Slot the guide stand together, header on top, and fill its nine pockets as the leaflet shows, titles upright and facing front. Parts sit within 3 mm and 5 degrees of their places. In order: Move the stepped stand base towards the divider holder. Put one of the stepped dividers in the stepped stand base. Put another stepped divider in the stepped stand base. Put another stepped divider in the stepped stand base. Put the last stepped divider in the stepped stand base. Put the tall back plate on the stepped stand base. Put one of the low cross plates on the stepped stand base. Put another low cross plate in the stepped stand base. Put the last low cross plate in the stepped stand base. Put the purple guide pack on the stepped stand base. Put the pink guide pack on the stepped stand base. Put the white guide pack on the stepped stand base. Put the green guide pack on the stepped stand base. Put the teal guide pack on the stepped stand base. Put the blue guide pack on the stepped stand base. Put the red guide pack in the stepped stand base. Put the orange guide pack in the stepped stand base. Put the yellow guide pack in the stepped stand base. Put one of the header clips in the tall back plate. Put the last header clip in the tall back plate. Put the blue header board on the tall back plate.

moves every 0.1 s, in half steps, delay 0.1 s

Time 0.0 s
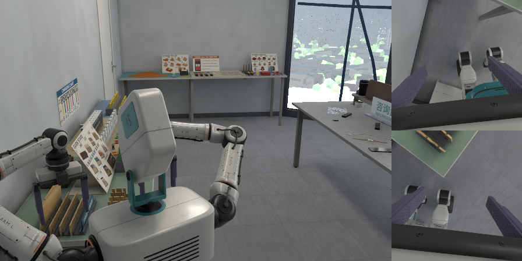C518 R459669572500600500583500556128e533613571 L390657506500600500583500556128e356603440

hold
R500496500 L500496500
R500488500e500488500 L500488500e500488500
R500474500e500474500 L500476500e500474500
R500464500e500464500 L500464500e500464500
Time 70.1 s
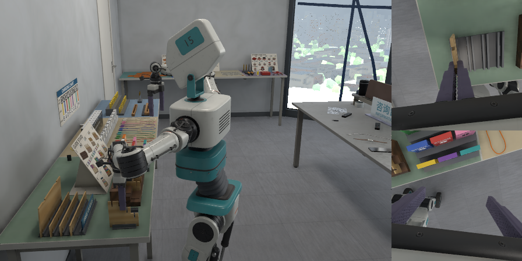C518 R439638760500600500534500594128e512587768 L420694581499600500492500600004e446612512

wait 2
L499478498
L500454500
L501428502
L498410508
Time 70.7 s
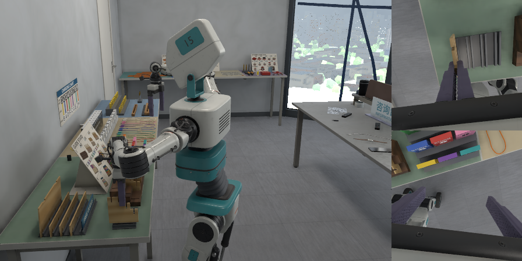C518 R439638760500600500534500594128e512587768 L420687581499600500491500600004e448612512

L496410529
L492422556
L489442580
L488458593
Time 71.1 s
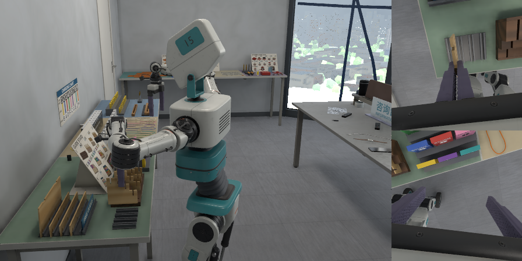C518 R439638760500600500534500594128e512587768 L419669590499600499492501600004e440606516

L488470600
L488478603e431446591
L486482604e442450596
L485484602e452460596
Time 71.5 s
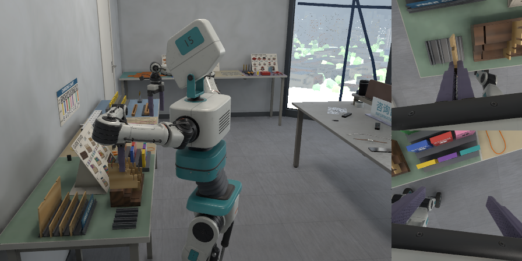C518 R439638760500600500534500594128e512587768 L416662612500600499492501600004e422593535

L488492593e462474586
L489502576e473486570
L491514547
L497520521503500501500
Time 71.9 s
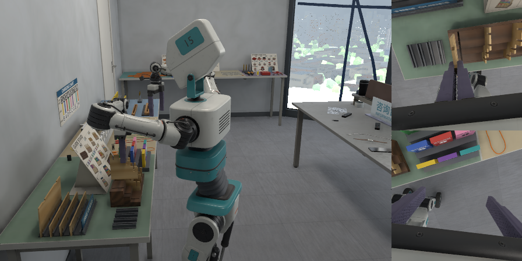C518 R439638760500600500534500594128e512587768 L413661630500600499492501600004e413586555

L499518506
L497514499
L499508498
hold
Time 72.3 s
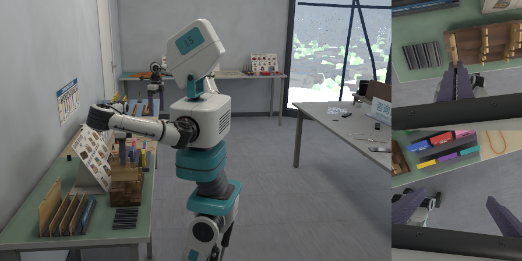C518 R439638760500600500534500594128e512587768 L413665632500600500492500600004e411588557

hold
hold
L500514500
L500528500
L500532500
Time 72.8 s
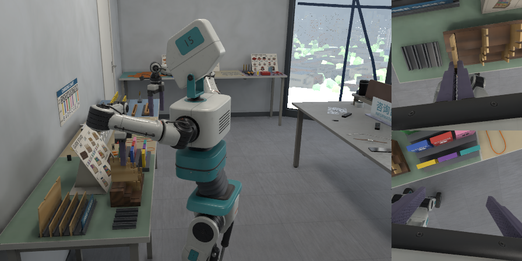C518 R439638760500600500534500594128e512587768 L413666632500600500492500600004e411588557

L500526500
L500518500
L500512500
L500506500
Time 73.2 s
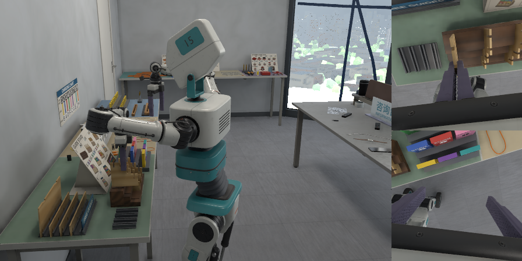C518 R439638760500600500534500594128e512587768 L413672632500600500491500600004e410591558

hold
hold
L500500500
L498504501
L498508501
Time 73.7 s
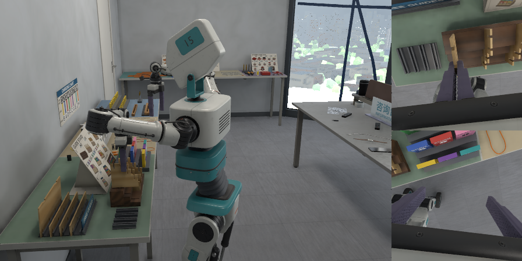C518 R439638760500600500534500594128e512587768 L413673632499600500492500600004e410591558

L500510500
L500510500
L500508500
L500504500
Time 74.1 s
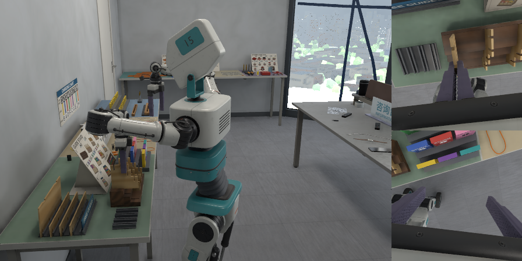C518 R439638760500600500534500594128e512587768 L413675632500600500492500600004e410592558

hold
hold
L498518501
L498536501
L498546501e494514509
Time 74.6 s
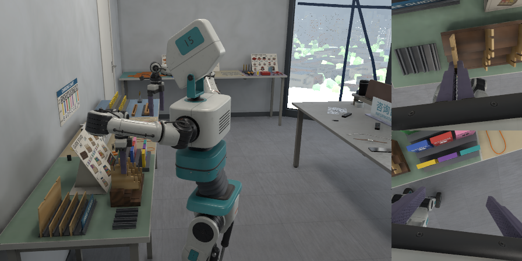C518 R439638760500600500534500594128e512587768 L413677632500600500492500600004e409593559

L498548501
L498546501
L498542501
L498532501
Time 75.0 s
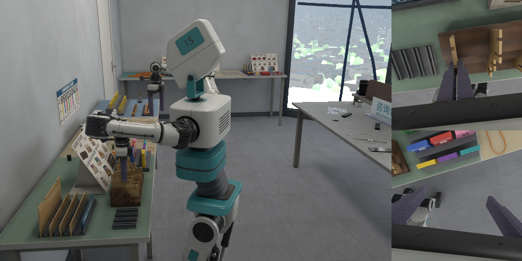C518 R439638760500600500534500594128e512587768 L413687632500600500492500600004e408597561

L498520501
L498510501
hold
hold
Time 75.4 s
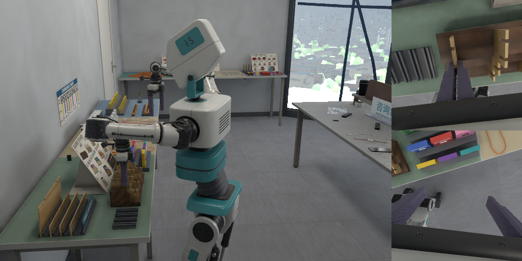C518 R439638760500600500534500594128e512587768 L413692632499600500492500600004e407600561

L500500500
hold
hold
hold
L498500501500500500518
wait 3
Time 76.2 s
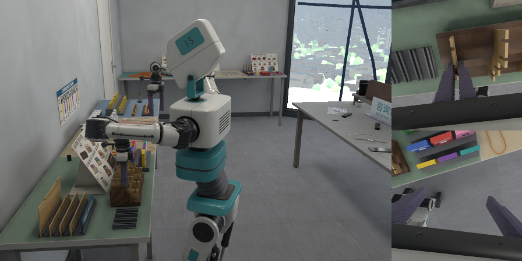C518 R439638760500600500534500594128e512587768 L412692632499600500492500600019e407600561

hold
L502484499
L499462498
L492434496500504500500
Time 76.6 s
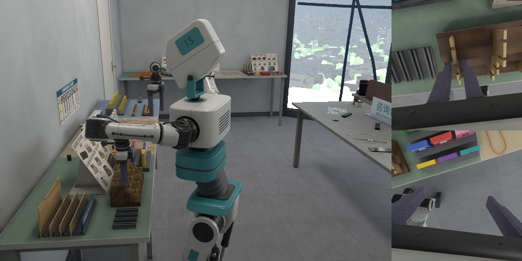C518 R439638760500600500534500594128e512587768 L412690632499600500492500600022e407599561

L485416489500510500503
L461426471500524500500
L433452451499540498504
L416474441499550498500e521502449
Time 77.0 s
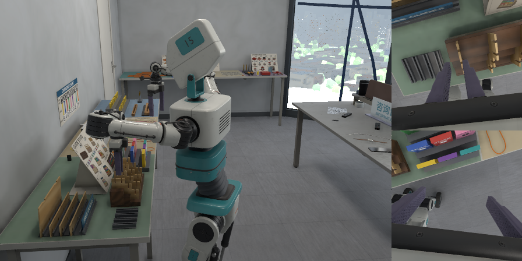C518 R439638760500600500534500594128e512587768 L406674627499600500505500600026e410594555

L411486437500552500500
L413490436498552501500
L413492436498554501505
L411494437498554501500
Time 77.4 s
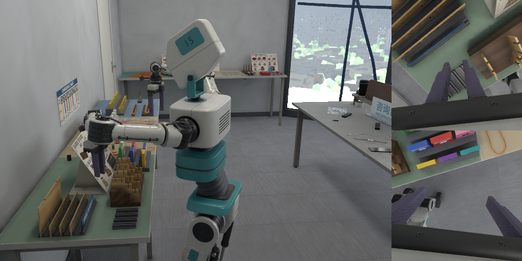C518 R439638760500600500534500594128e512587768 L387670613500600501543499590031e415596544

L413496436498554501500
L413494436498554501500e502502496
L411494437498554501504
L412494439499554503500
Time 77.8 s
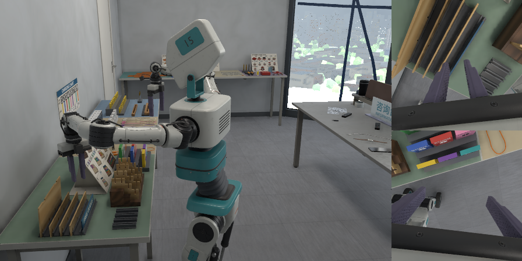C518 R439638760500600500534500594128e512587768 L370669600501600501572499569031e416598541

L412494439499554503500
L411496437498554504500
L412498439497552502503
L423506448498546501500
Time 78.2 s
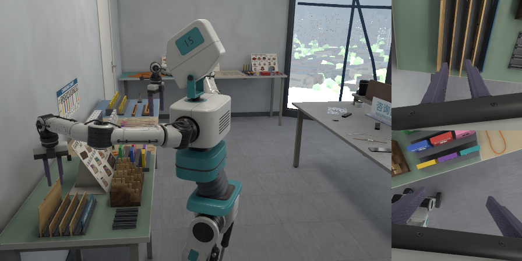C518 R439638760500600500534500594128e512587768 L349668584501600501595499530038e414600545

L440516461499536503500
L465520478498522504500e489508522
L485520493e494504509
L496512501e498500501
